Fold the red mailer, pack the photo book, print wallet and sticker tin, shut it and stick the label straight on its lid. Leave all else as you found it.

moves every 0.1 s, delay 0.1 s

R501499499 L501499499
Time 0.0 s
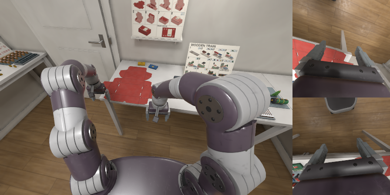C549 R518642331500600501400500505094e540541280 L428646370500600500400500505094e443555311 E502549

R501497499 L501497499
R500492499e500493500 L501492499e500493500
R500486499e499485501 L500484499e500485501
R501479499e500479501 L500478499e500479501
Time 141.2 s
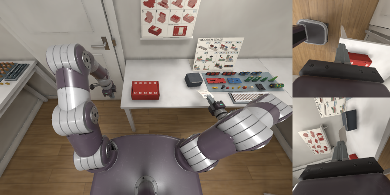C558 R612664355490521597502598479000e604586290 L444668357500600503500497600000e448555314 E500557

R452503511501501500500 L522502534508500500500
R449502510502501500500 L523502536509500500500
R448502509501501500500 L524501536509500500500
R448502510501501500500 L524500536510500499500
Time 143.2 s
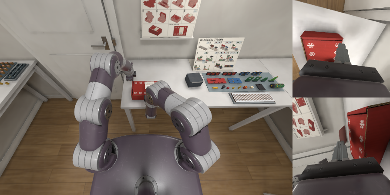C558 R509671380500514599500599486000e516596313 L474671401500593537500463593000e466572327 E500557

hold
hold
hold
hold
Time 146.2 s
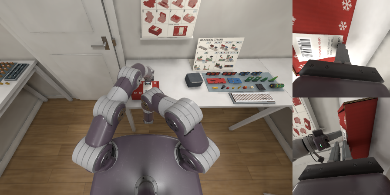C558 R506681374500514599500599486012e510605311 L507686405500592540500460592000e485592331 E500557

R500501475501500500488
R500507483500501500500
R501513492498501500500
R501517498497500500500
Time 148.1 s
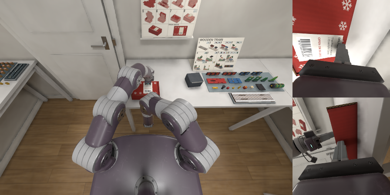C558 R506690371500517599500599483000e508612310 L507686404500592540500460592000e485591330 E500557

L499504478494500500500
R500499501 L499504475493500500500
L499504474492500500500
L500503473491500501500
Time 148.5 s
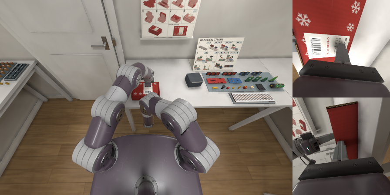C558 R506690371500517598500598483000e508612310 L507686397501594534500466594000e485587329 E500557

L500502473491500501500
L500501475492500500500
L499501477493500500500
L499500479494500500500
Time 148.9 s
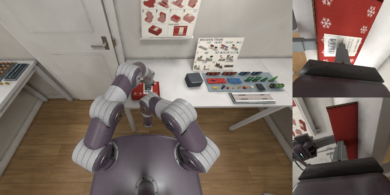C558 R506690371500517598500598483000e508612310 L507687387500597524500476597000e485584327 E500557

L500500482495500500500
L500499487
L500499492498500500500
L500499496
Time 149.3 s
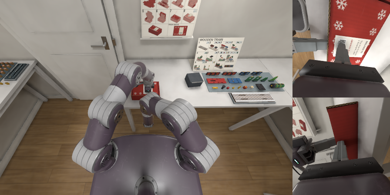C558 R506690371500517599500599483000e508612310 L507687381500598519500481598000e486581326 E500557

hold
hold
R503492490499500500511 L500495499
R509483483498500500523 L500489501
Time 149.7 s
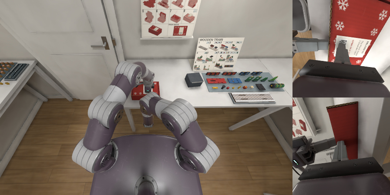C558 R506690371500517598500598483000e508612310 L507687380500598518500482598000e486581326 E500557

R524477487497500500500 L498476507502500500500
R539474495494500500511 L493466513504500500511
R547474500492500500500 L477467510
R549474501492501500511 L461474502501500500512
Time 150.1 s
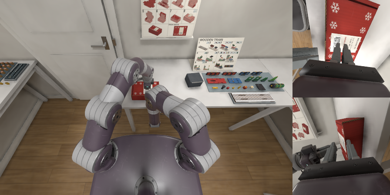C558 R518680367500525597501597475034e514600311 L505676384500598521500479598011e484576324 E500557

R549474501493501500500 L451481495
R547474501493501500511 L447485491499500500511
R546475502493500500500 L447487490
R544476502493500500504 L447487489499500501511
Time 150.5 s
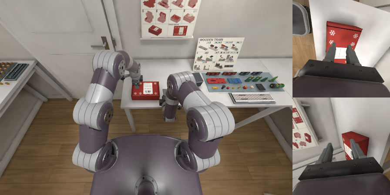C558 R539670367500536593500593464056e535583314 L484668383501598521500479598034e472566321 E500557

R534481501495501500500 L447488489498500501500
R522487500497501500500 L447487490498500501511
R510493500498500500500 L447488491
L450488491499500501504
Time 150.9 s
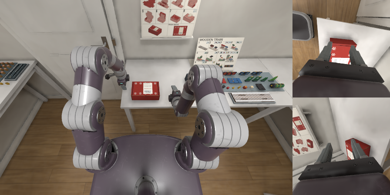C558 R551663368500542591500591458060e550570310 L461663379501598519500481598056e459559318 E500557

R500499500 L462491492
L475494494499500500500
L488497497
L496498499
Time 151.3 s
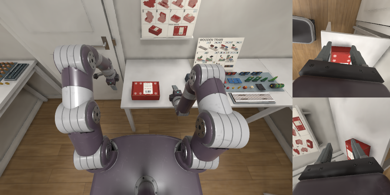C558 R552662368500542591501591458060e552569310 L447660377501598518501482598060e451556315 E500557

hold
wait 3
R499499499
hold
hold
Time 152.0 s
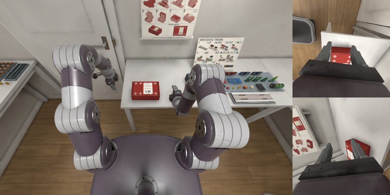C558 R552663368500542591501591458060e551569310 L447660377500598518501482598060e450556315 E500557

hold
hold
hold
hold
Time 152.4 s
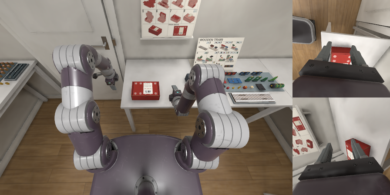C558 R552662368500542591501591458060e551569310 L447660377500598518501482598060e450556315 E500557

hold
hold
hold
